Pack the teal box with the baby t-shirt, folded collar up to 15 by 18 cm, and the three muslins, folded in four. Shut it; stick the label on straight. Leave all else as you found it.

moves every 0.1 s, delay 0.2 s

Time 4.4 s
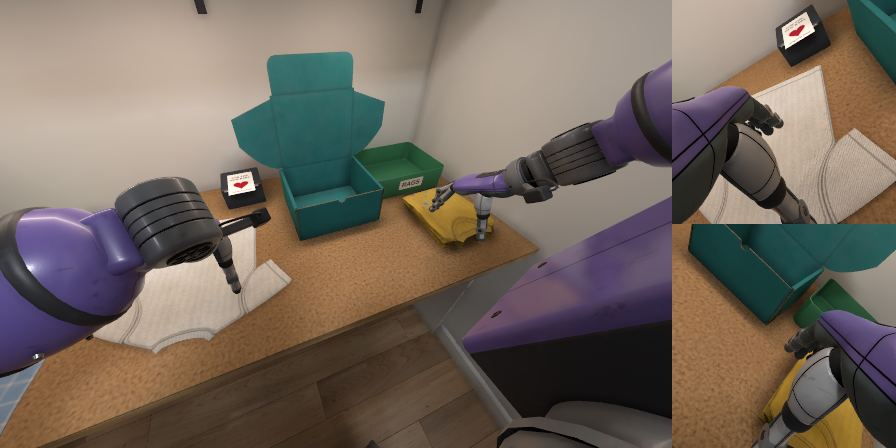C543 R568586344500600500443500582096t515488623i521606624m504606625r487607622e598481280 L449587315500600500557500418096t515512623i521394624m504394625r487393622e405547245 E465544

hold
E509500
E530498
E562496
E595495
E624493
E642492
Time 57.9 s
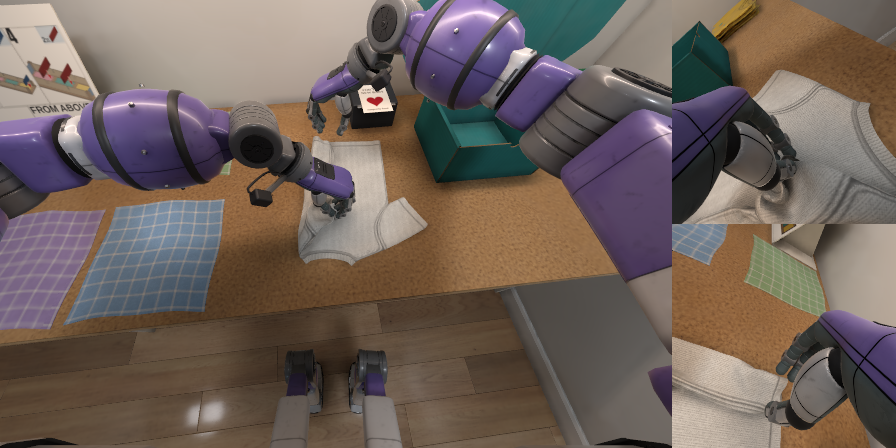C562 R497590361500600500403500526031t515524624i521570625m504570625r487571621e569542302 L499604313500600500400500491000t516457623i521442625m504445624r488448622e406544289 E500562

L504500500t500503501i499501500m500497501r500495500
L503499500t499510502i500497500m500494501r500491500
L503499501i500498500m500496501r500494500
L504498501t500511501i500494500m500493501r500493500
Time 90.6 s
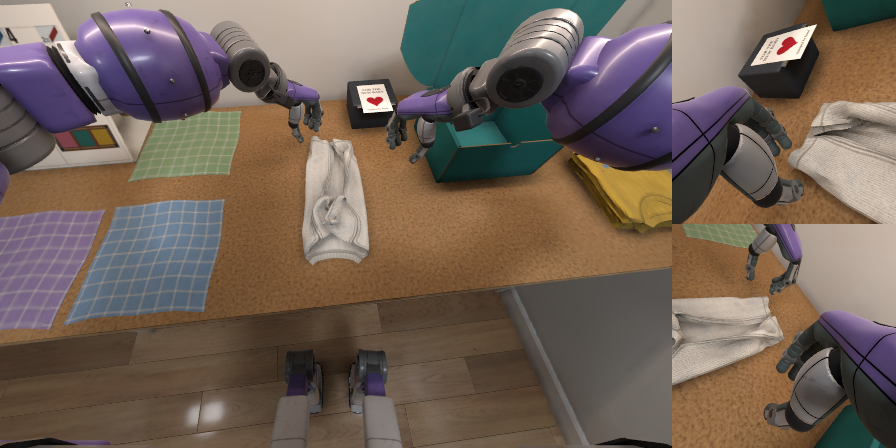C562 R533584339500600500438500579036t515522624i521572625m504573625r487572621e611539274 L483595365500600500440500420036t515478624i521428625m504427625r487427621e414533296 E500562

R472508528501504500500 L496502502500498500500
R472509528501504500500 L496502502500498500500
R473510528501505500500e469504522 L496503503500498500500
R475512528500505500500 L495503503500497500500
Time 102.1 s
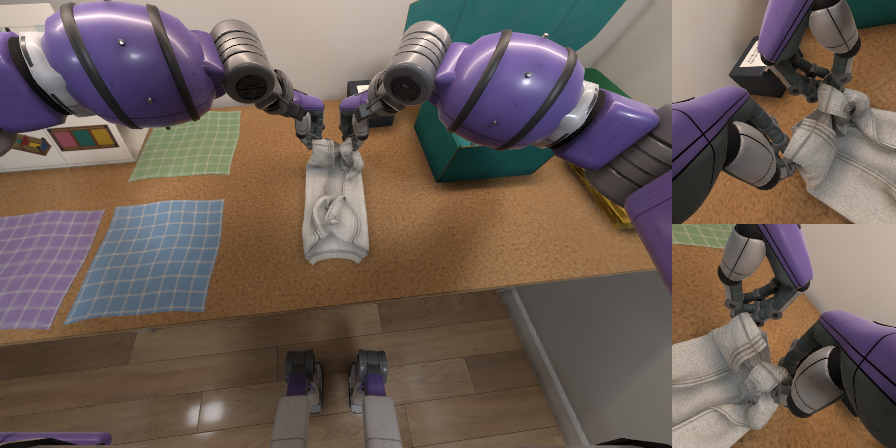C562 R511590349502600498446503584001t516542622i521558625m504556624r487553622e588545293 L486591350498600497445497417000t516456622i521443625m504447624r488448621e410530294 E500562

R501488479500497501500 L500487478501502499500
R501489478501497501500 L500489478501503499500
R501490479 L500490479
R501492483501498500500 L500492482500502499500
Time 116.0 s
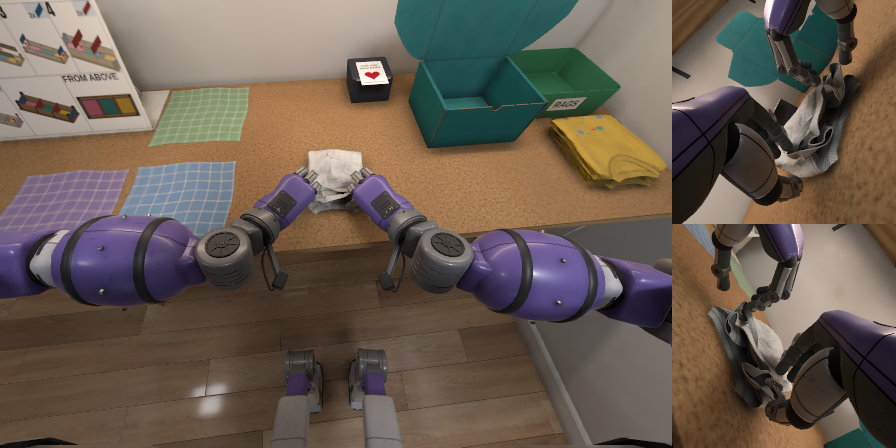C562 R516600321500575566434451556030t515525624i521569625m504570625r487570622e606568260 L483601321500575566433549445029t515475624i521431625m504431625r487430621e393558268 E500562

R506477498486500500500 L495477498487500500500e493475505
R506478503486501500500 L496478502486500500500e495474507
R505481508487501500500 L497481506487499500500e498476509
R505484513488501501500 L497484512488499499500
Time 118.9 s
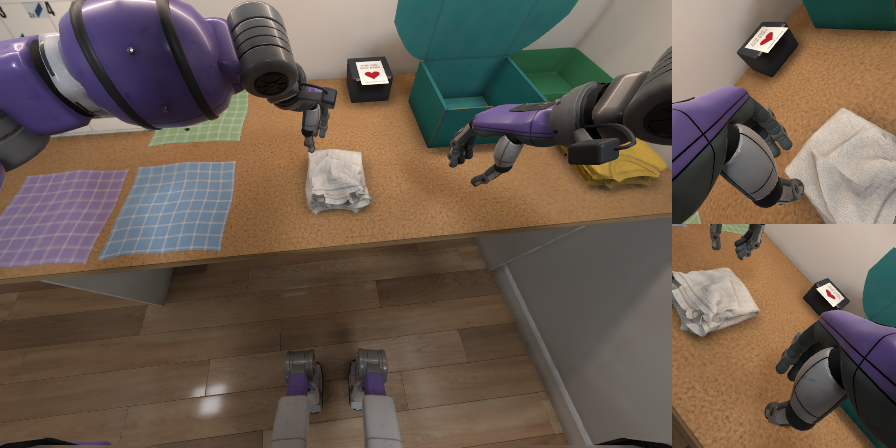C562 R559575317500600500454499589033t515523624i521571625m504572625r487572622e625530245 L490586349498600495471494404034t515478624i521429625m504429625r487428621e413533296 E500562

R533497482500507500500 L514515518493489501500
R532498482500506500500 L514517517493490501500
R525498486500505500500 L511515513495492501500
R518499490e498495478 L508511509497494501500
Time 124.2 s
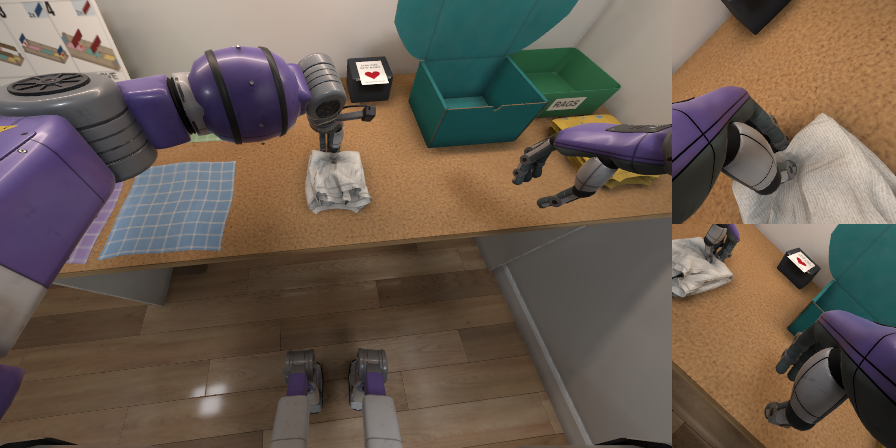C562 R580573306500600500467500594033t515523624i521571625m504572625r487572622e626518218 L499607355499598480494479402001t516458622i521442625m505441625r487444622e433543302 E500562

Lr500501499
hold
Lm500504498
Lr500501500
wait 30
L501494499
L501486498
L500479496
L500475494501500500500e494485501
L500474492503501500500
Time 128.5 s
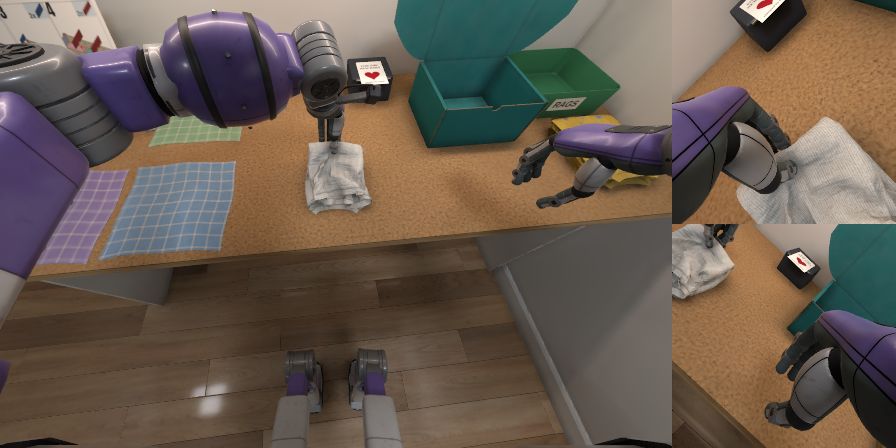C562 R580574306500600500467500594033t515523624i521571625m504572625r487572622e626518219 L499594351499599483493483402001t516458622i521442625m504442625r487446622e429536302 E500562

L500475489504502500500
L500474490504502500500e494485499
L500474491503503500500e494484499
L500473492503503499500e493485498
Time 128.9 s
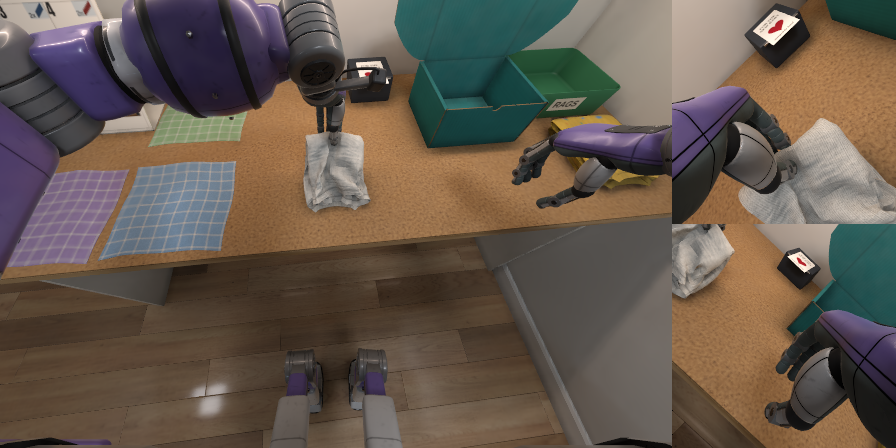C562 R580573306500600500467500594033t515523624i521571625m504572625r487572622e626518219 L499583347499599490491490401001t516458622i521442625m504442625r487446622e425532301 E500562

L500473492504503499500
L500472493504504500500
L500475494503504500500
L500479495503503500500
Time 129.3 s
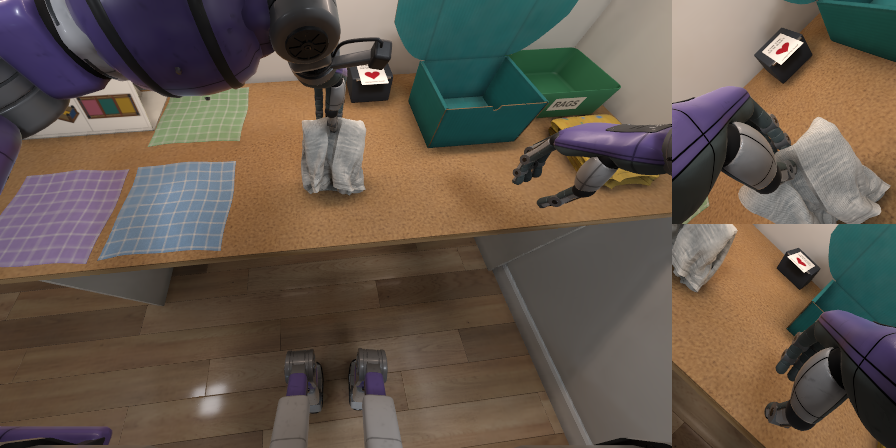C562 R580573306500600500467500594033t515523624i521571625m504572625r487572622e626518218 L499572343500600495487496401001t517458622i521442625m504442625r487446622e422526301 E500562

L500485497
L500492499
hold
hold
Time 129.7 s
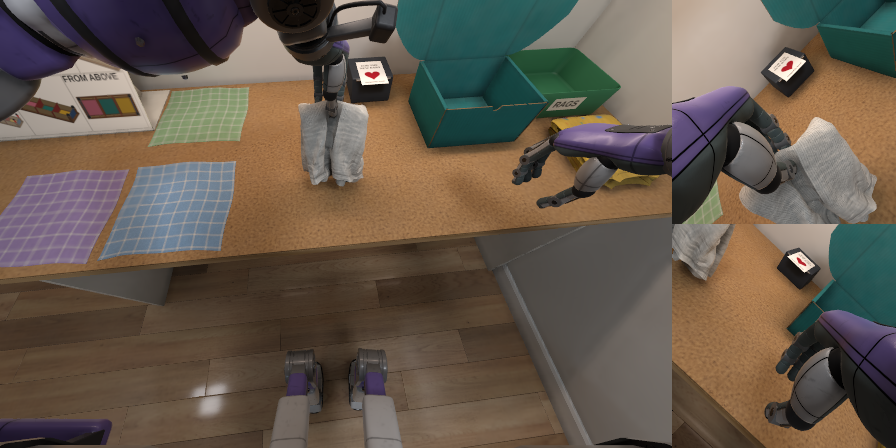C562 R580573306500600500467500594033t515523624i521571625m504572625r487572622e626518219 L499563341499600500482500402001t517458622i521442625m504442625r487446622e421522300 E500562

hold
hold
hold
hold
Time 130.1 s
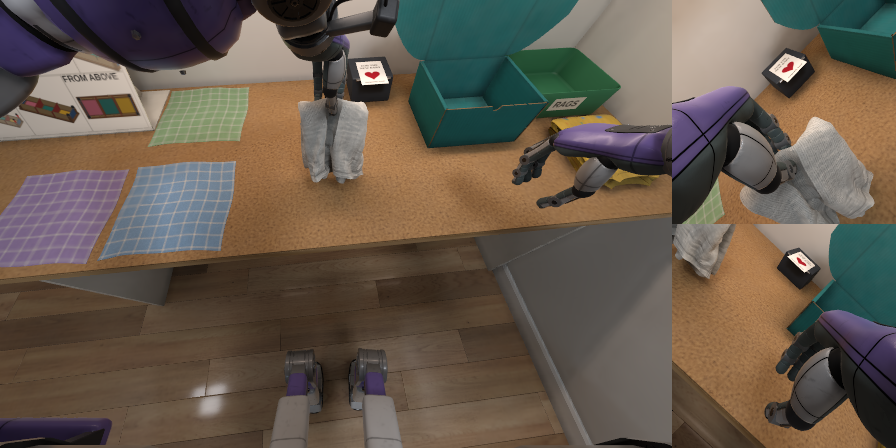C562 R580573306500600500467500594033t515523624i521571625m504572625r487572622e626518219 L499562341499600500482500402001t517458622i521442625m504442625r487446622e421522300 E500562

hold
hold
hold
L498496500501504499500
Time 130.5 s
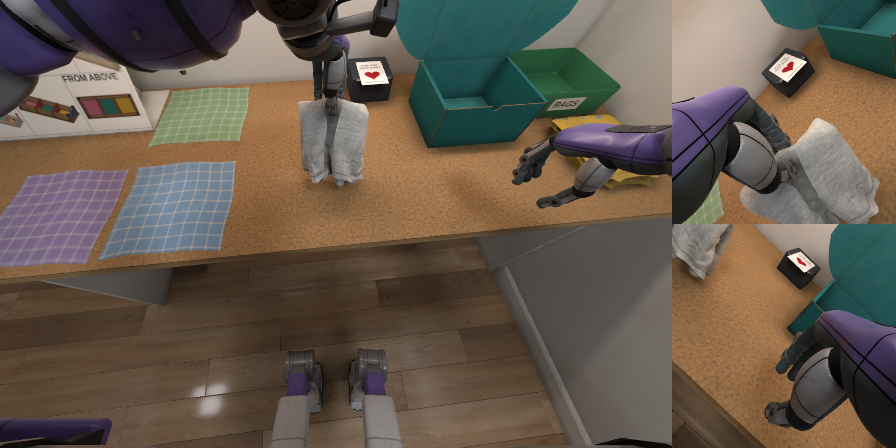C562 R580573306500600500467500594033t515523624i521571625m504572625r487572622e626518219 L499562341499600500482500402001t517458622i521442625m504442625r487446622e421522300 E500562

L497492501501507499500
L495489501500510500500
L494487502500513500500
L493486502500514500500
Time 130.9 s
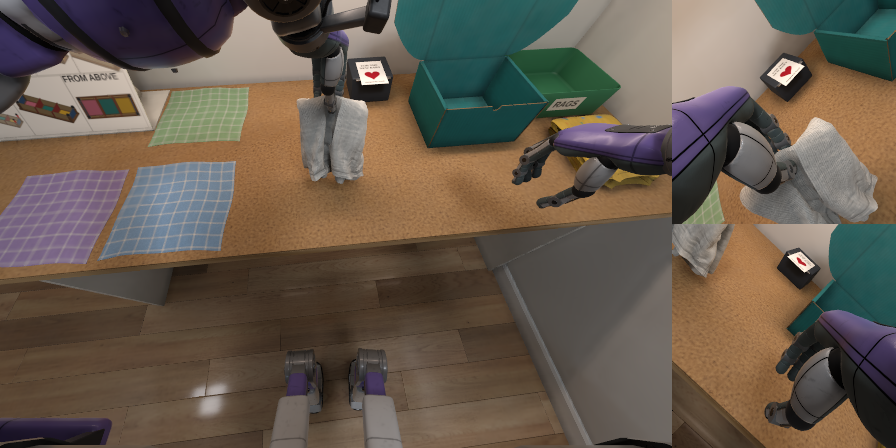C562 R580573306500600500467500594033t515523624i521571625m504572625r487572622e626518219 L499561341500600500477501403001t517458622i521442625m504442625r487446622e419521299 E500562

L493485502500513500500e488492493
L493485502500514500500
L493486502500514500500m500504499
L493486502500514500500
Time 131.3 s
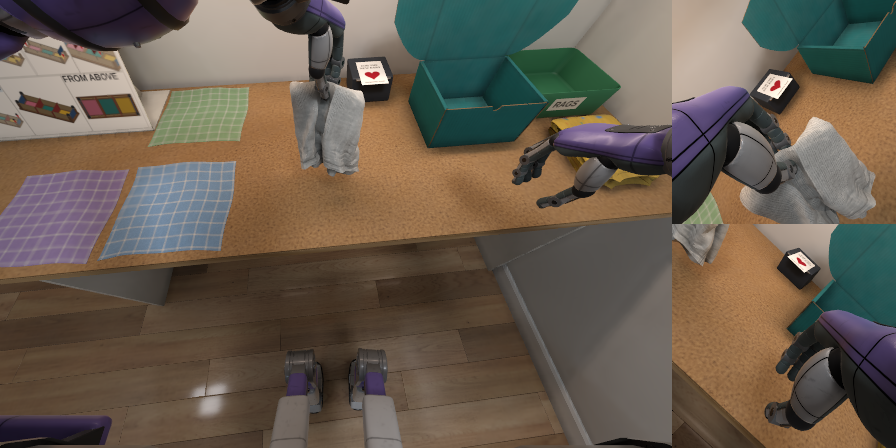C562 R580573306500600500467500594033t515523624i521571625m504572625r487572622e626518219 L496555342500600500459500409001t517458622i521442625m504442624r487446622e415519296 E500562

L493485502500514500500t500491497
L494485502500513500500
L493486502500513500500t500490496i499508497r500501500
L493486502499514500500m500504498
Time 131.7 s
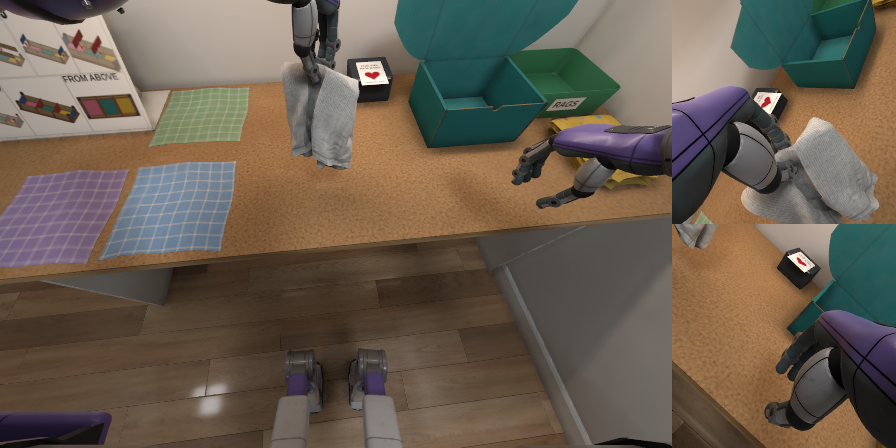C562 R580574306500600500467500594033t515523624i521571625m504572625r487572622e626518219 L493549343500600500441500419001t517458622i521442625m504442625r487446622e411518294 E500562

L494486502499514500500
L494485502500514500500
L494485502500514500500
L493486502500513500500
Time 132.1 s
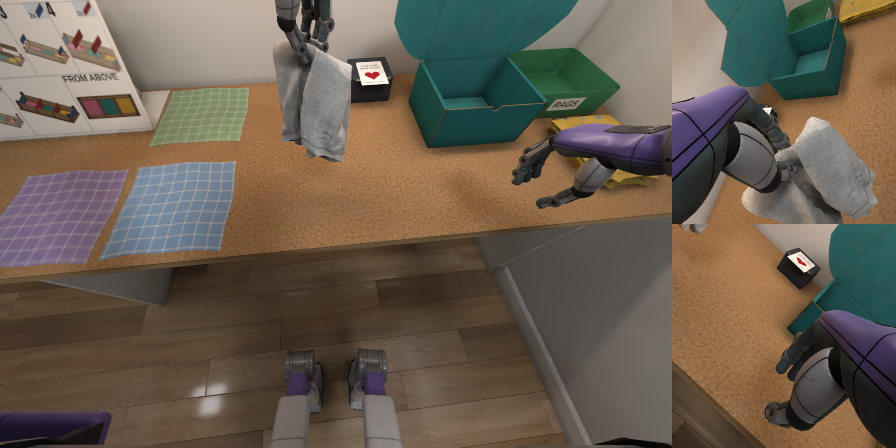C562 R580574306500600500467500594033t515523624i521571625m504572625r487572622e626518219 L490543344500600500426500432000t517458622i521442625m504442625r487447622e410518293 E500562

L494487502500513500500
L495489501500511500500
L497492501500508500500
L498496501
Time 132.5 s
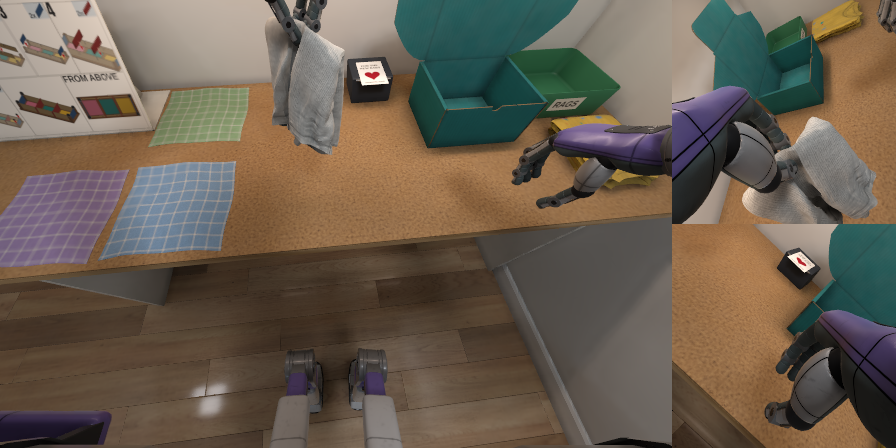C562 R580574306500600500467500594033t515523624i521571625m504572625r487572622e626518219 L488537344500600500414500448000t517458622i521442625m504442625r487447622e410517294 E500562

hold
hold
hold
B501499499
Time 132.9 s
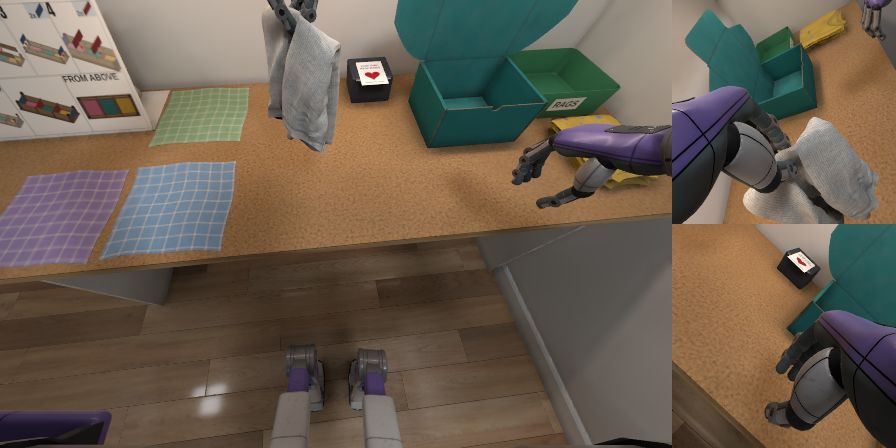C562 R580574306500600500467500594033t515523624i521571625m504572625r487572622e626518219 L487535345500600500411500455000t517458622i521442625m504442625r487447622e411517294 E500562

B505495495
B511490489
B518484482
B524478477
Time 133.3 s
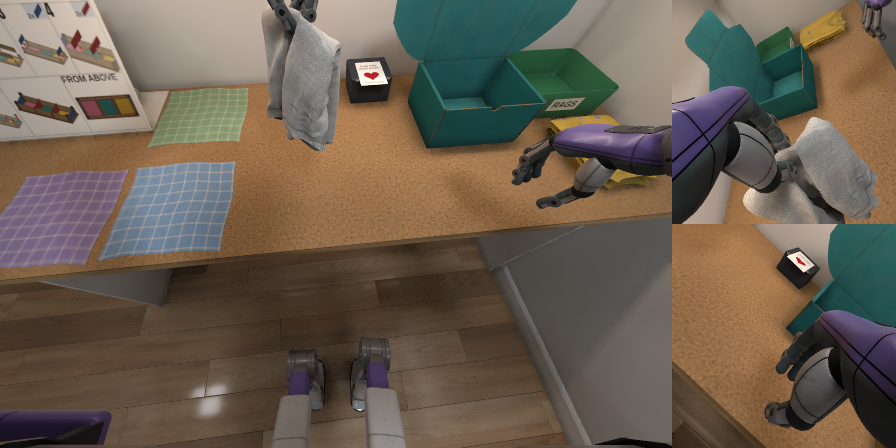C562 R580573306500600500467500594033t515523624i521571625m504572625r487572622e627518219 L487535345500600500411500454000t517458622i521442625m504442625r487447622e412517295 E500562

B529472471
B532468467
B535466464
B538464462
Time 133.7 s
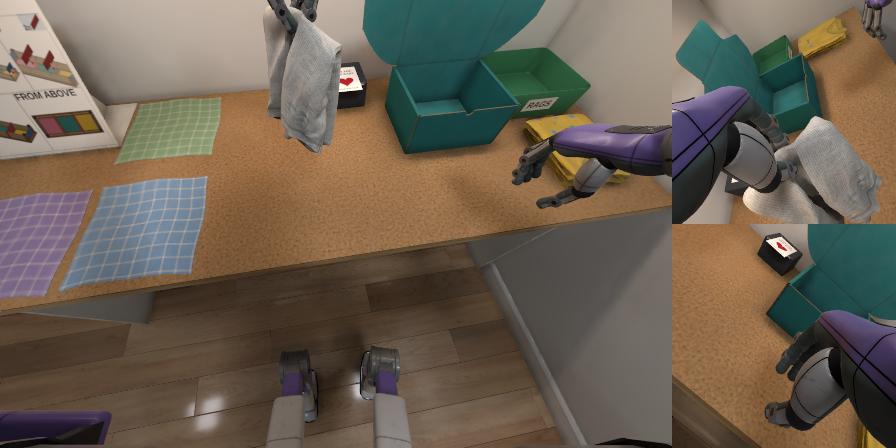C562 R580573306500600500467500594033t515523624i521571625m504572625r487572622e627518219 L487535345500600500411500454000t517458622i521442625m504442625r487447622e412517294 E500562

B539462460
B540460459
B539461460
B537463461
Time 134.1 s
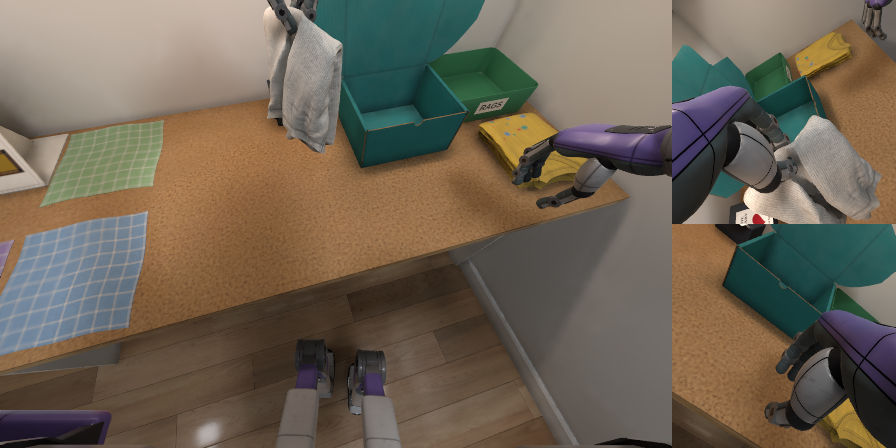C562 R580573306500600500467500594033t515523624i521571625m504572625r487572622e627518218 L487535345500600500411500454000t517458622i521442625m504443625r487447622e412517294 E500562

B534467464
B532470467
B528474472
B522479478
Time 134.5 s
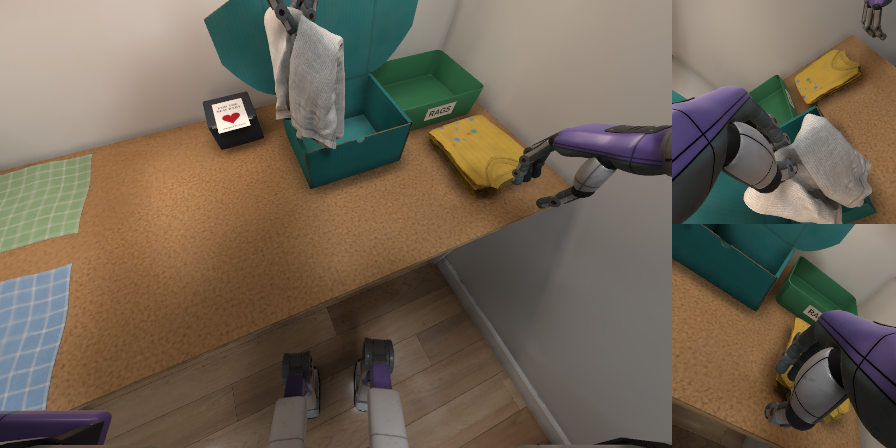C562 R580574306500600500467500594033t515523624i521571625m504572625r487572622e626518218 L487535345500600500411500454000t517458622i521442625m504443625r487447622e411516294 E500562

B516484484
B510490489
hold
hold
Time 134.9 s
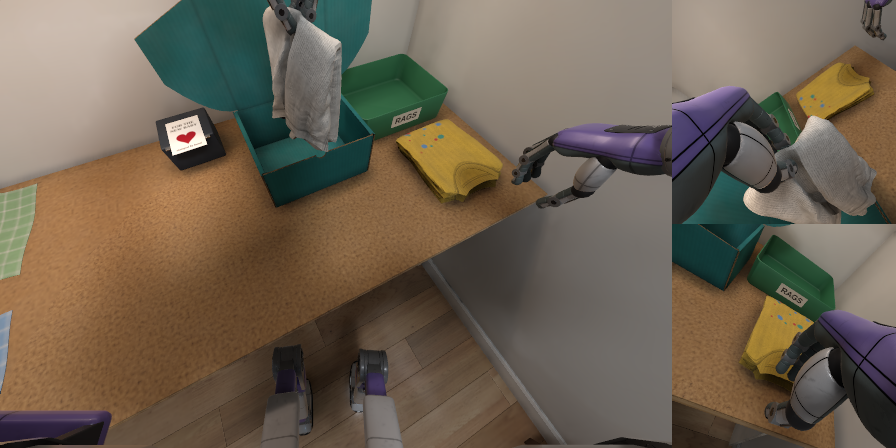C562 R580574306500600500467500594033t515523624i521571625m504572625r487572622e626518218 L487535345500600500411500454000t517458622i521442625m504443625r487447622e411516294 E500562

hold
B500500500
hold
hold
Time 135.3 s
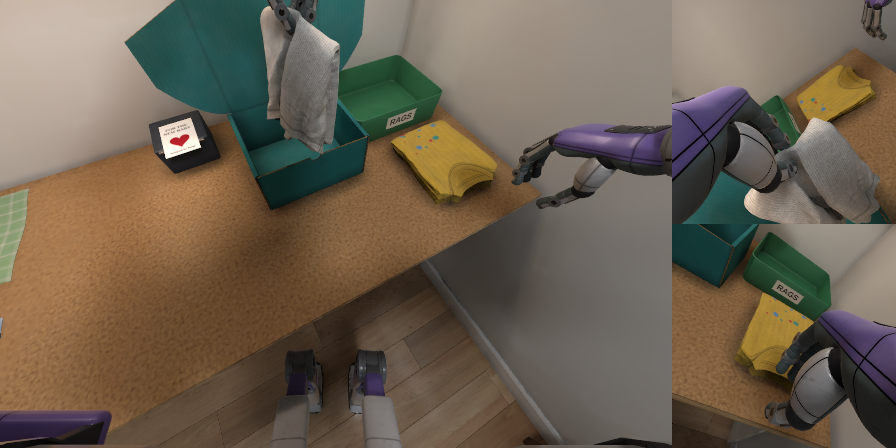C562 R580573306500600500467500594033t515523624i521571625m504572625r487572622e626518219 L487535345500600500411500454000t517458622i521442625m504443625r487447622e411517294 E500562

hold
hold
hold
hold
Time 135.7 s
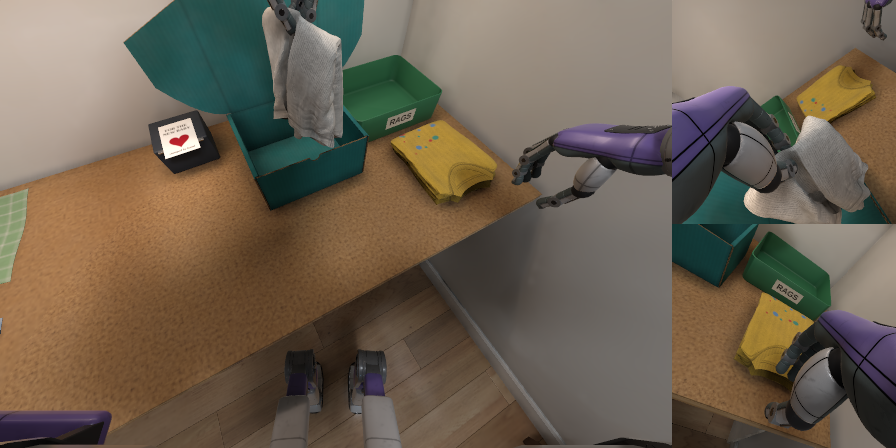C562 R580574306500600500467500594033t515523624i521571625m504572625r487572622e626518219 L487535345500600500411500454000t517458622i521442625m504443625r487447622e411517294 E500562

hold
hold
hold
hold
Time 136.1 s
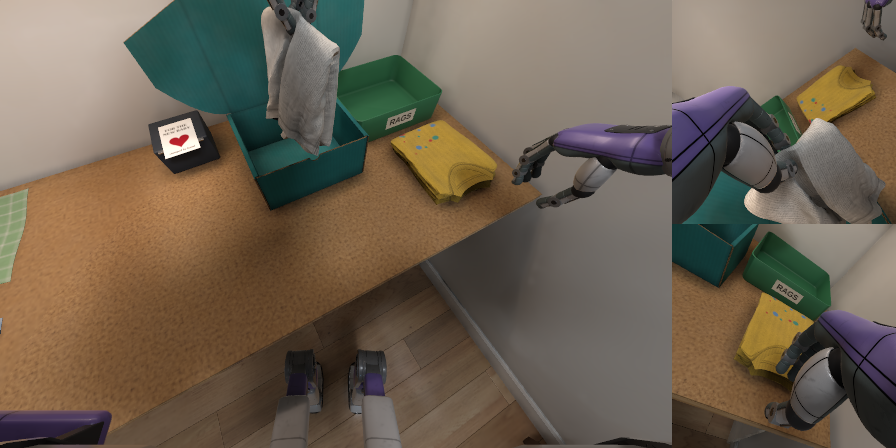C562 R580574306500600500467500594033t515523624i521571625m504572625r487572622e626518219 L487535345500600500411500454000t517458622i521442625m504443625r487447622e411517294 E500562

hold
hold
hold
hold
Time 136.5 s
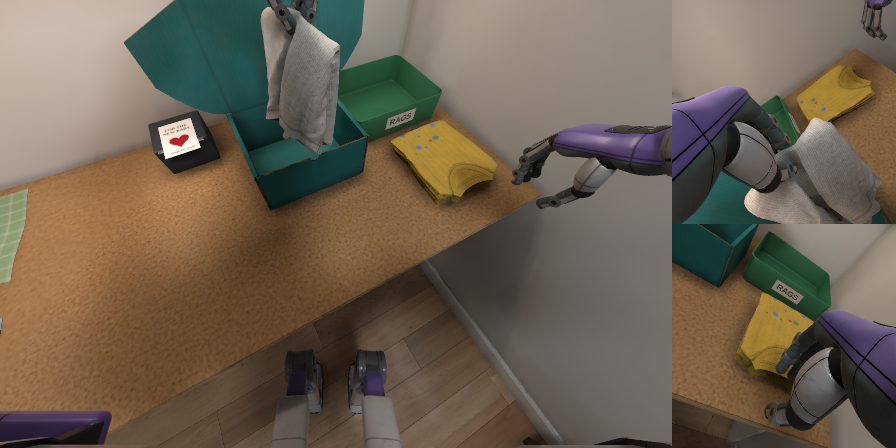C562 R580574306500600500467500594033t515523624i521571625m504572625r487572622e626518219 L487535345500600500411500454000t517458622i521442625m504443625r487447622e411517294 E500562

hold
hold
hold
hold
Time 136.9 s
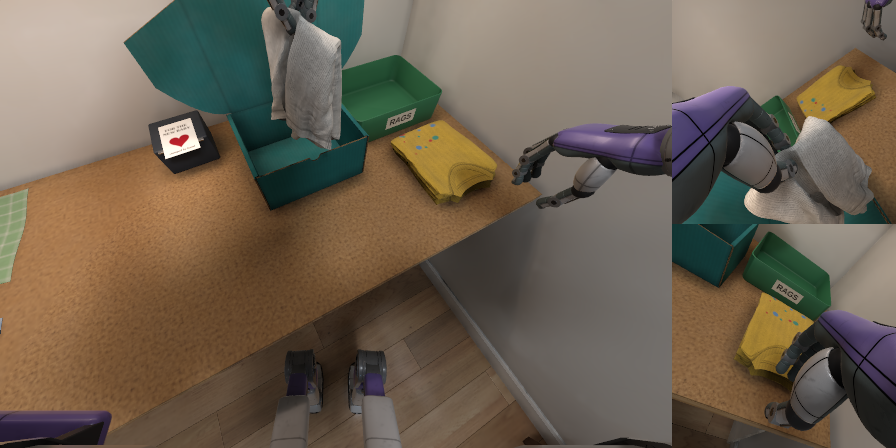C562 R580574306500600500467500594033t515523624i521571625m504572625r487572622e626518219 L487535345500600500411500454000t517458622i521442625m504443625r487447622e411516294 E500562

hold
hold
hold
hold
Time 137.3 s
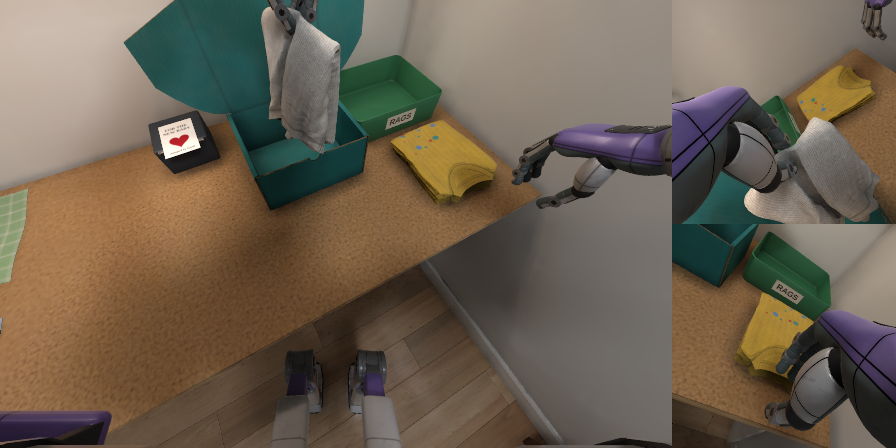C562 R580574306500600500467500594033t515523624i521571625m504572625r487572622e626518219 L487535345500600500411500454000t517458622i521442625m504443625r487447622e411517294 E500562

hold
hold
hold
L501500503501501498500
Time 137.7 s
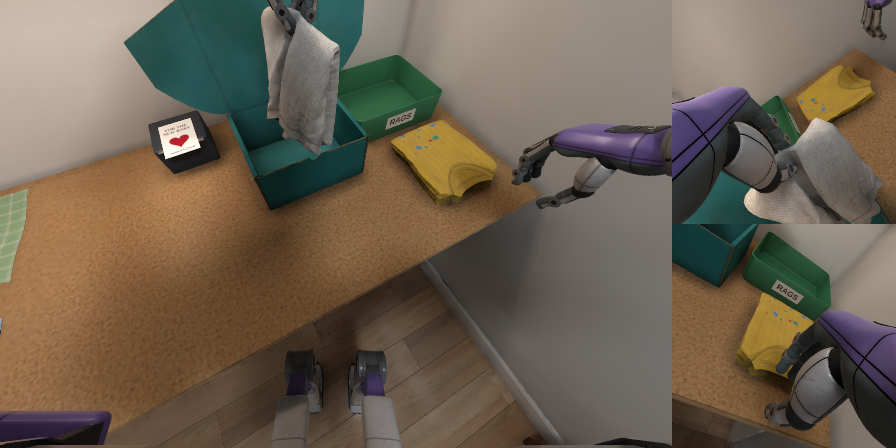C562 R580574306500600500467500594033t515523624i521571625m504572625r487572622e626518219 L487535345500600500411500454000t517458622i521442625m504443625r487447622e411517294 E500562

L501500506502501495500
L501500508503501493500
L501500510504502491500
L502501510505503490500
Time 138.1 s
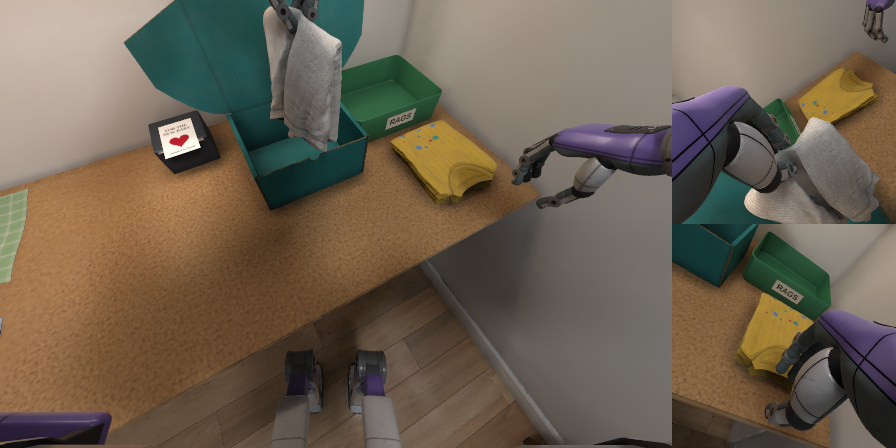C562 R580574306500600500467500594033t515523624i521571625m504572625r487572622e626518219 L487535346503600501411504455000t517458622i521442625m504443625r487447622e411518294 E500562

L502502510505502490500
L502502510505502490500
L502502509505502490500
L502502509504502490500
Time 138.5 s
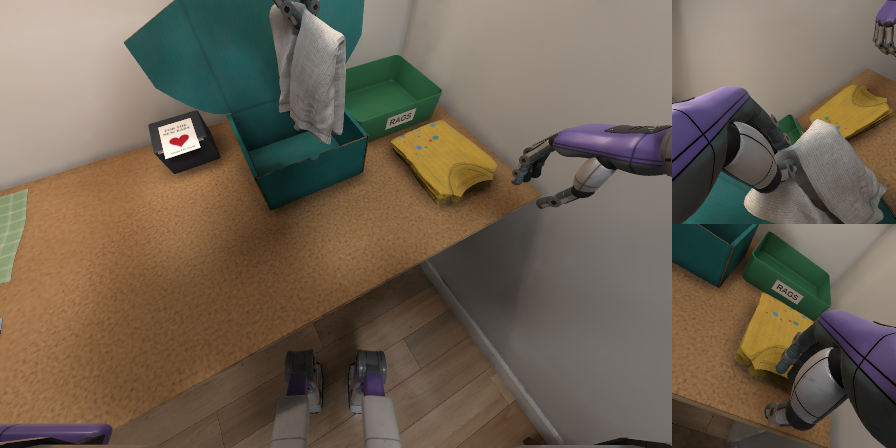C562 R580574306500600500467500594033t515523624i521571625m504572625r487572622e626518219 L488535350517598507411519459000t517458622i521442625m504443625r487447622e409523293 E500562

L503502508504502491500
L503503508505503491500
L503505507506503491500
L503507507506503492500
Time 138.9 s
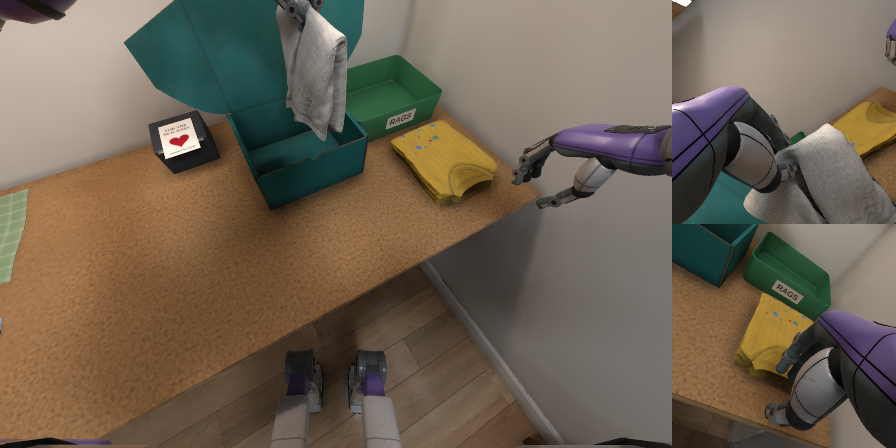C562 R580574306500600500467500594033t515523624i521571625m504572625r487572622e626518219 L490536354531594513413534463000t517458622i521442625m504443625r487447622e408529292 E500562

L503509507507503492500
L504511507507503492500
L503513506506504492500
L503515505506504492500
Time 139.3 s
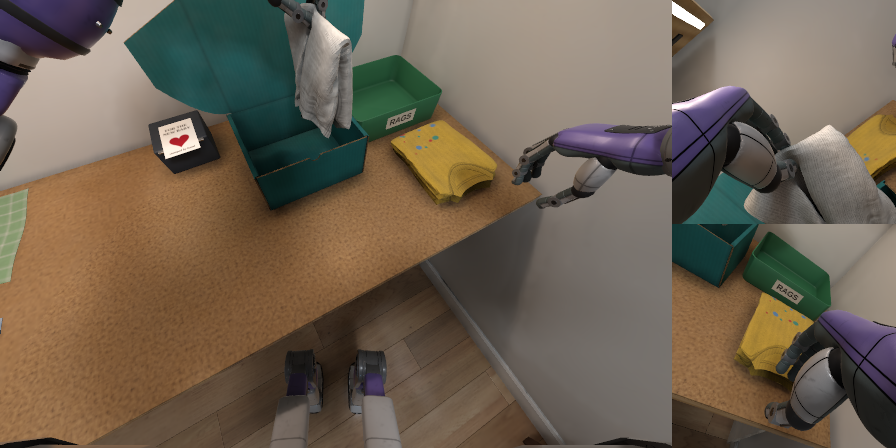C562 R580574306500600500467500594033t515523624i521571625m504572625r487572622e626518219 L492538358543588520417547471000t517457622i521442625m504443625r487447622e407536291 E500562

L503516505506503492500
L503513504505502494500e502515497
L502509503504502496500
L501504501502501498500
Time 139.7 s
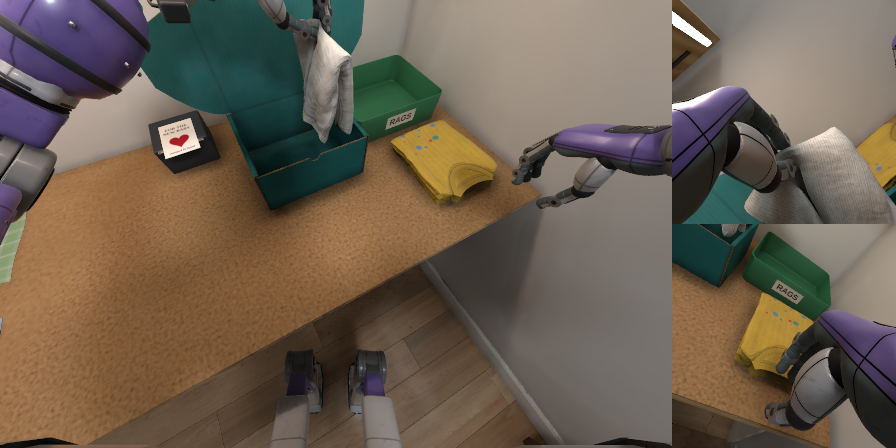C562 R580574306500600500467500594033t515523624i521571625m504572625r487572622e626518219 L493544360554580525422559480000t517457622i521442625m504443625r487447622e408545290 E500562

Lt500491497
L500500500
hold
hold
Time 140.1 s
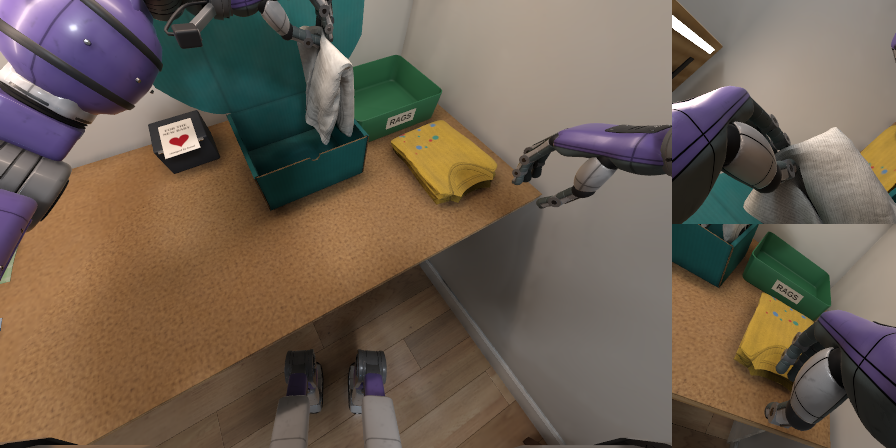C562 R580573306500600500467500594033t515523624i521571625m504572625r487572622e626518219 L494546361558577527424563483000t517457622i521442625m504443625r487447622e409548289 E500562

Li499509497
hold
hold
Lt500490496
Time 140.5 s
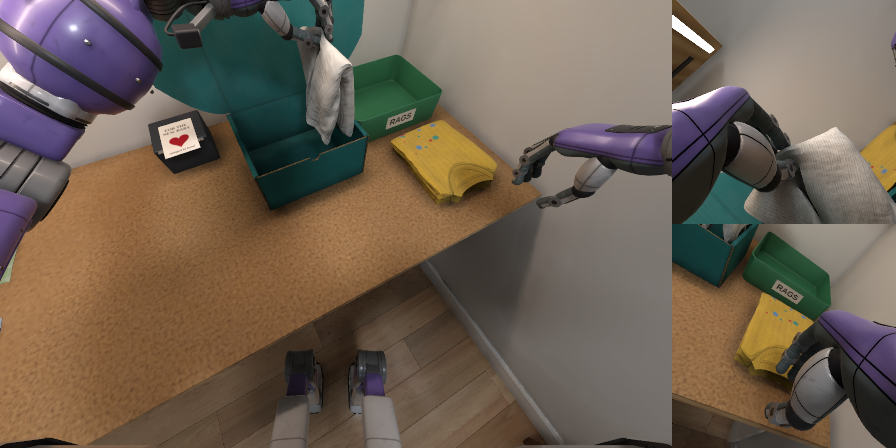C562 R580573306500600500467500594033t515523624i521571625m504572625r487572622e626518219 L494546361557577527424562483000t517457622i521442625m504443625r487447622e409548289 E500562

L501500500m500504499
L502499500
Lr500501500
hold
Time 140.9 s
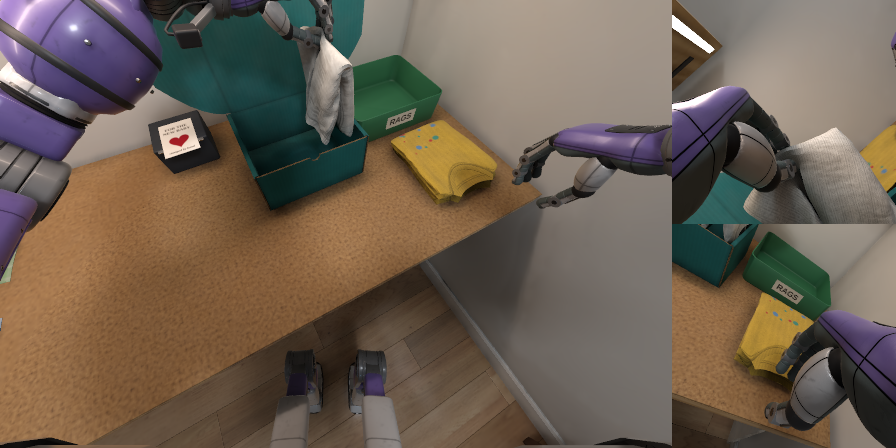C562 R580573306500600500467500594033t515523624i521571625m504572625r487572622e626518219 L494546361557577527424562483000t517457622i520442625m504443625r487447622e409548289 E500562

hold
hold
hold
hold
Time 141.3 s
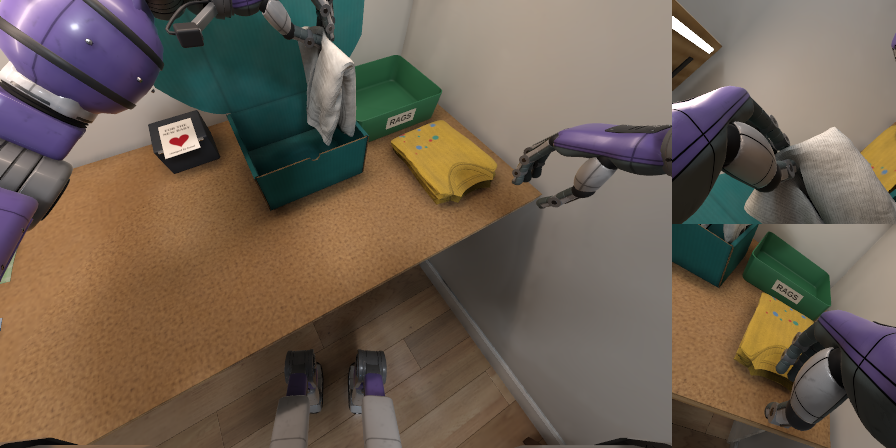C562 R580573306500600500467500594033t515523624i521571625m504572625r487572622e626518219 L495546361557577527424562483000t517457622i520442625m504443625r487447622e409548290 E500562

hold
hold
hold
hold
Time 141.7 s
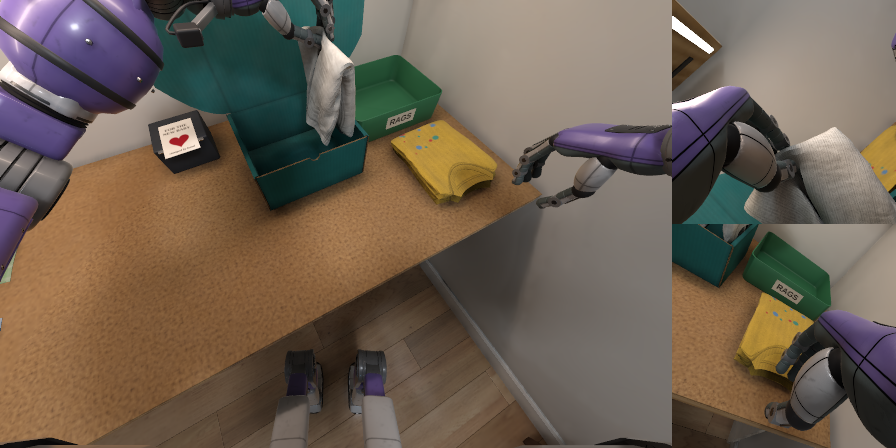C562 R580573306500600500467500594033t515523624i521571625m504572625r487572622e626518219 L495546361557577527424562483000t517457622i520442625m504443625r487448622e409548289 E500562

hold
hold
hold
hold
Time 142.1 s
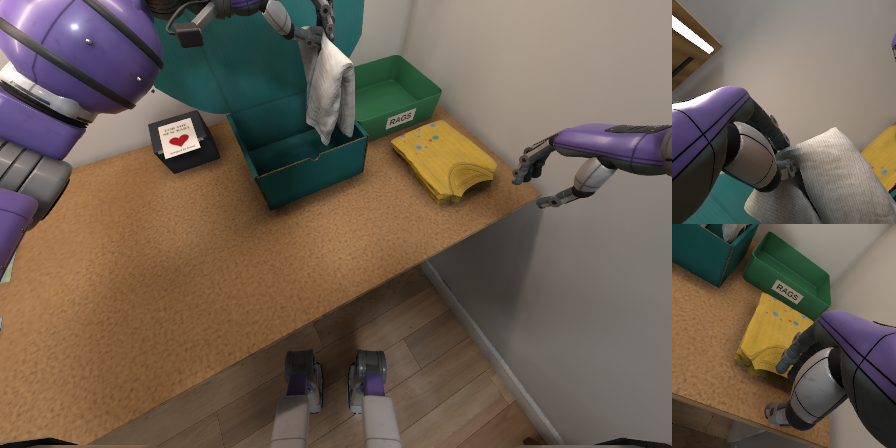C562 R580573306500600500467500594033t515523624i521571625m504572625r487572622e626518219 L495546361557577527424562483000t517457622i520442625m504443625r487448622e409548289 E500562

hold
hold
hold
hold
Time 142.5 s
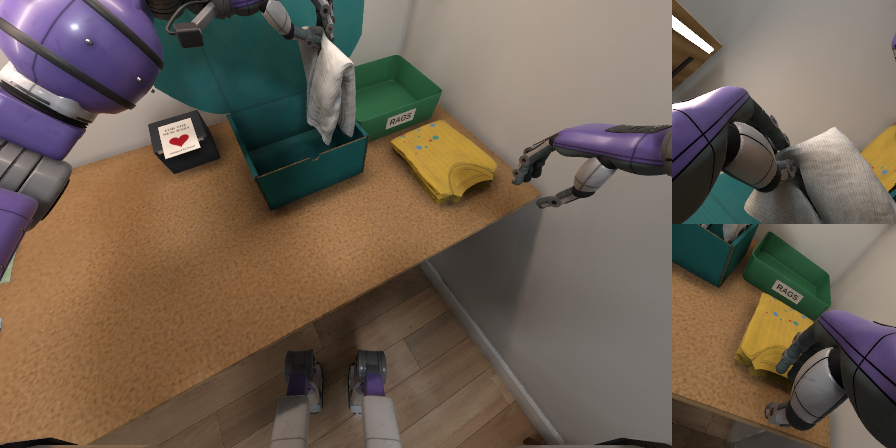C562 R580573306500600500467500594033t515523624i521571625m504572625r487572622e626518219 L495546361557577527424562483000t517457622i520442625m504443625r487448622e409548289 E500562

hold
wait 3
L500501500
L500502500501498501500
L501504500502496502500
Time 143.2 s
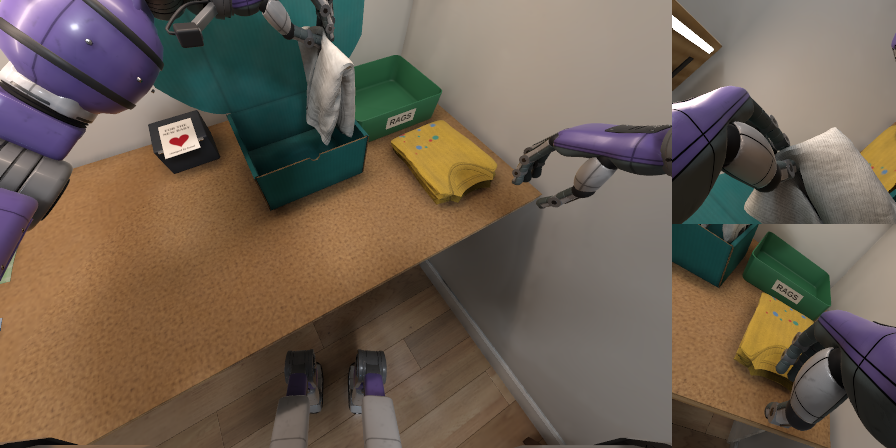C562 R580573306500600500467500594033t515523624i521571625m504572625r487572622e626518219 L495546361557577527424562483000t517457622i520442625m504443625r487448622e409548289 E500562

L501507500503494504500
L501509500503494505500
L501511500501495505500
L502513501500496505500
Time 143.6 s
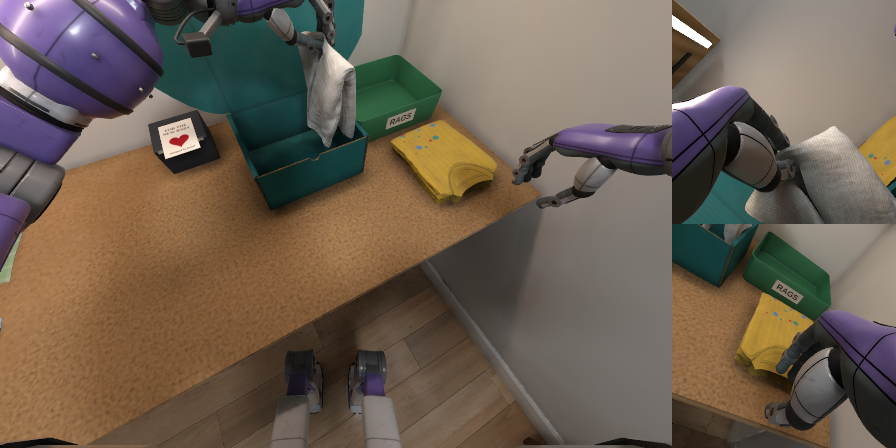C562 R580573306500600500467500594033t515523624i521571625m504572625r487572622e626518219 L495548362552579532422560480000t517458622i520442625m504443625r487448622e408547288 E500562

L502515502499497505500
L503516503499499504500
L504516504499500503500
L505516503498500503500
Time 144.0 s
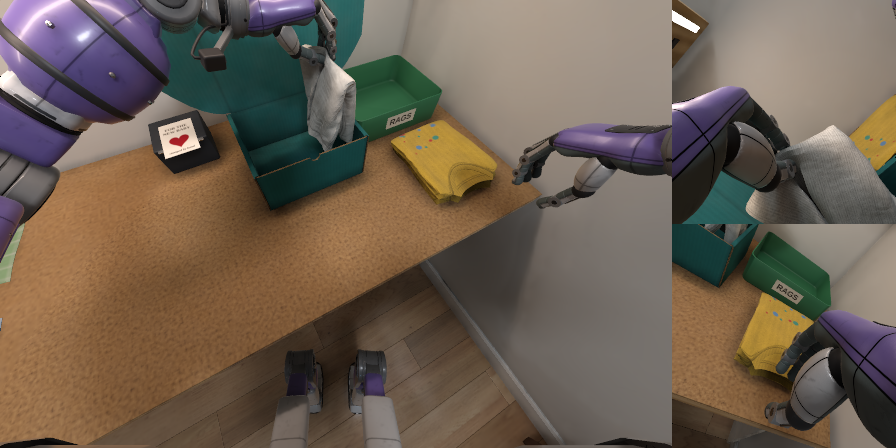C562 R580573306500600500467500594033t515523624i521571625m504572625r487572622e626518219 L495554362545582535419554476000t517458622i520442625m504443625r487448622e407547288 E500562

L506515504498499503500e505499504
L506513504499499503500
L506510503
L504506502500500501500m501504498
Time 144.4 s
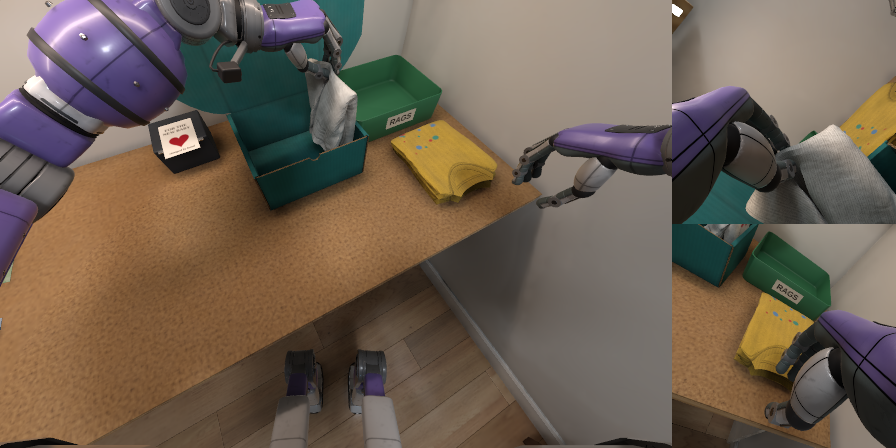C562 R580573306500600500467500594033t515523624i521571625m504572625r487572622e626518219 L497561364541585533417550474000t517458622i520442625m504443625r487448622e409547290 E500562

L502504502
hold
hold
hold
